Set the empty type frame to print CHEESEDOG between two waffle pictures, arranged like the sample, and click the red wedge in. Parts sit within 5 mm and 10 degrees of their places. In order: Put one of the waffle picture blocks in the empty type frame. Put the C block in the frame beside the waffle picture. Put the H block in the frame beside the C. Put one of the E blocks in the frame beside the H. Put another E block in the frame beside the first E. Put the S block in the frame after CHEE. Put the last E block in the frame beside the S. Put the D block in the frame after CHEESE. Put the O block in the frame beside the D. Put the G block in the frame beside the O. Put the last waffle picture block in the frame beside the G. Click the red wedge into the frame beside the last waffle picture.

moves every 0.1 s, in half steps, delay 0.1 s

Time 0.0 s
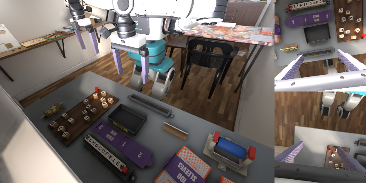C542 R425576431500600500579500439128e395521499 L491580357500600500421500561128e565524368

hold
B500500503
B500500509
B500500518
B500500528
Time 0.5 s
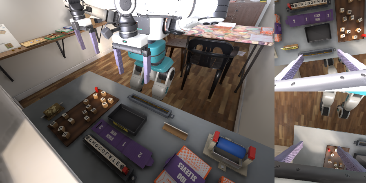C542 R426576430500600500580500440128e395521497 L493580357500600500420500560128e566524369

L502500499 B500500537
R501500498 B500500544
L502500499 B500500552
B500500559
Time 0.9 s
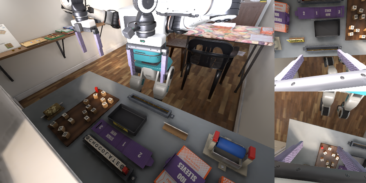C542 R433576420500600500586500449128e395521484 L507580355500600500414500551128e579524375

L502500499 B500500564
B500500569
B500500573
R502500499 B500500576
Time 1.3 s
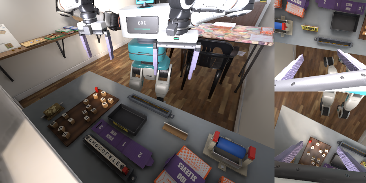C542 R450576402500600500595500470128e398521459 L538580355500600500405500530128e600524389

B500500578
B500500579
B500500578
B500500577
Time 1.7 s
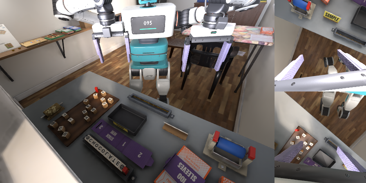C542 R473576387500600500600500494128e409521430 L569580364500600500400500506128e622524411

B500500574
B500500571
B500500566
B500500561
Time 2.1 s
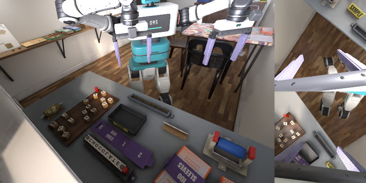C542 R494576380500600500599500514128e425521406 L593580376500600500401500486128e636524437

B500500555
R498500501 B500500548
B500500539
B500500531
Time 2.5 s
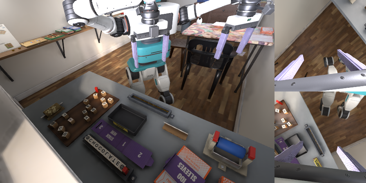C542 R515576377500600500595500532128e440521391 L613580392500600500405500468128e643524458

L498500499 B500500523
B500500514
R498500499 L498500499
hold
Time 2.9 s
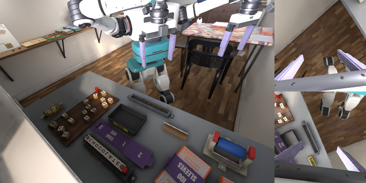C542 R521576377500600500592500538128e448521385 L618580398500600500408500462128e645524467

hold
hold
R498500501500502500460
R484504496502512499460
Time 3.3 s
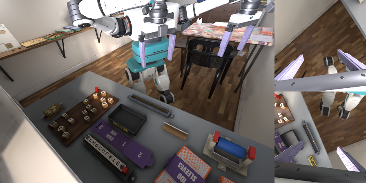C542 R521576377500600500593500538128e447521385 L618580398500600500407500462128e645524467

R468510490502526501460
R439520484507550502500
R414528476509574502460
R396534471510588499460e408534534
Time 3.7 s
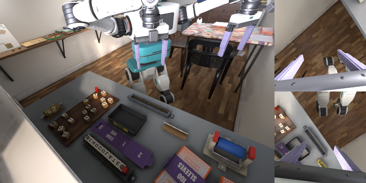C542 R511579374500600504600500509094e441523387 L618580398500600500407500462128e645524467

R389534469510594497460e403538546
R387534468512598497460e406546551
R389536467511598495471
R390538465509596493500
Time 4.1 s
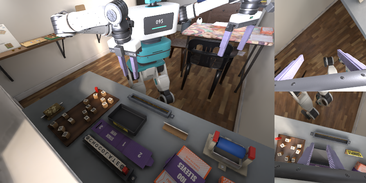C542 R486587367508599510579499439037e419532396 L618580398500600500407500462128e645524467

R390536463506596492500
R390536463504598493500
R389536461504598491500
R389534459499598490500
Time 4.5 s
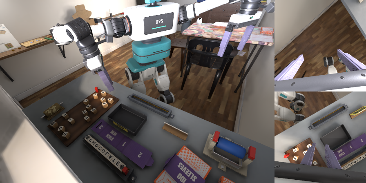C542 R462595359521598503516500401036e403546411 L618580398500600500407500462128e645524467

R386534457497598490500
R384536458495596491500e477548565
R384536456493596491500e484546554
R384534456492598494500e489538549
